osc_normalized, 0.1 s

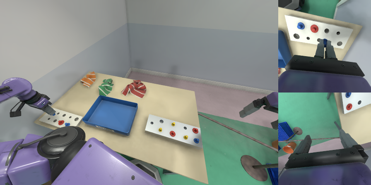R 497 -311 1040, 0 0 -100, 0 100 0, 94. L 122 641 895, 0 0 -100, -21 98 0, 11. Base. Head 28 48. Camera 119 38 1390, 59 31 -74, 47 -88 0

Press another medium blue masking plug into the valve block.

[0.000, 0.000, 0.000, 0.000, 0.000, 0.000, -1.00, 0.111, -0.059, 0.046, 0.000, 0.000, 0.000, 0.99, 0.000, 0.000, 0.000, 0.000, 0.000]
